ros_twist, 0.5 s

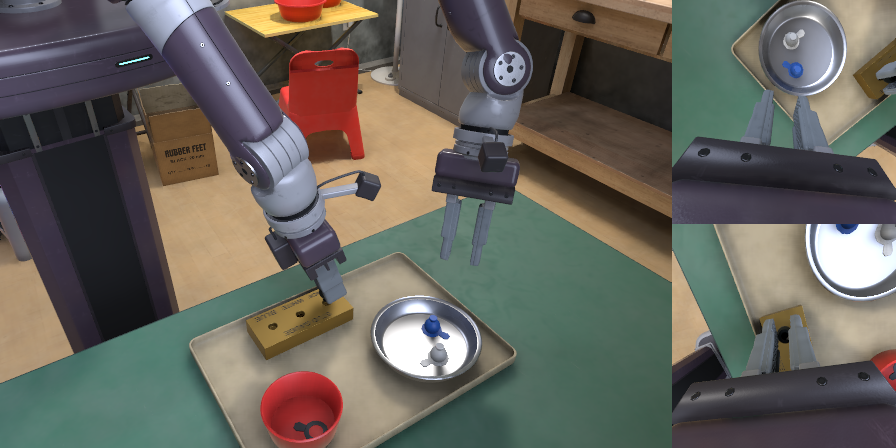R 442 171 55, 6 29 -95, 98 -20 0, 17. L 536 310 104, 21 -31 -93, -83 -56 0, 26. Camera 860 -134 531, -64 49 -59, 61 80 0

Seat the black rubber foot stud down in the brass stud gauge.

right_twist: {linear: {x: -0.002, y: 0.001, z: -0.011}, angular: {x: 0.00, y: 0.00, z: 0.00}}
right_gripper: {position: 0.000}
left_twist: {linear: {x: 0.000, y: 0.000, z: 0.000}, angular: {x: 0.00, y: 0.00, z: 0.00}}
left_gripper: {position: 0.026}
